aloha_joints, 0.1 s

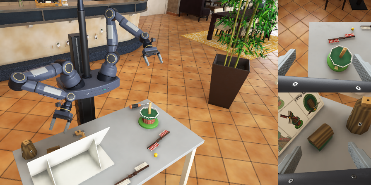R joints 63 67 51 131 30 -92 128, 416 -377 121, 49 -58 -65, -77 -64 -1, 90. L joints 49 -19 11 122 44 34 102, 394 379 422, 77 -5 -64, -7 -100 0, 110. Torso joints 583. Base. Camera 1480 -535 1018, -69 50 -52, 56 83 5
[0.854, -0.324, 0.185, 2.137, 0.760, 0.592, 1.774, 1.00, 1.104, 1.176, 0.886, 2.282, 0.524, -1.613, 2.227, 0.82, 0.583, 0.000, 0.000, 0.000]

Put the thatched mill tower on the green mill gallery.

[0.855, -0.325, 0.185, 2.138, 0.759, 0.591, 1.775, 1.00, 1.215, 1.122, 0.904, 2.213, 0.560, -1.543, 2.236, 0.82, 0.583, 0.000, 0.000, 0.000]
